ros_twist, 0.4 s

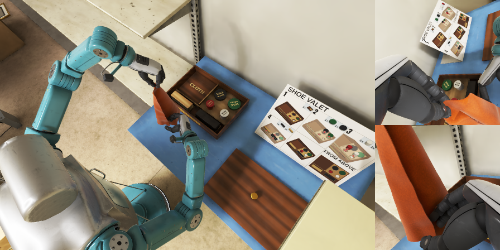R 535 -8 197, -33 78 -54, 92 39 0, 26, tips 15 26 125, 21 67 126, 4 68 125. L 577 42 403, 0 0 -100, -71 71 0, 0, tips 14 -36 126, 21 -51 126, 4 -50 127. Base. Camera 379 -382 987, 23 35 -91, 67 -74 -11

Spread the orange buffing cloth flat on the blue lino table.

right_twist: {linear: {x: -0.014, y: 0.034, z: -0.024}, angular: {x: 0.00, y: 0.00, z: 0.00}}
right_gripper: {position: 0.026}
right_thumb: {thumb_x: 0.000, thumb_y: 0.000, thumb_z: 0.000}
right_index: {index_x: 0.000, index_y: 0.000, index_z: 0.000}
right_middle: {middle_x: 0.000, middle_y: 0.000, middle_z: 0.000}
left_twist: {linear: {x: 0.000, y: 0.000, z: 0.000}, angular: {x: 0.00, y: 0.00, z: 0.00}}
left_gripper: {position: 0.000}
left_thumb: {thumb_x: 0.000, thumb_y: 0.000, thumb_z: 0.000}
left_index: {index_x: 0.000, index_y: 0.000, index_z: 0.000}
left_middle: {middle_x: 0.000, middle_y: 0.000, middle_z: 0.000}
cmd_vel: {linear: {x: 0.000, y: 0.000}, angular: {z: 0.000}}
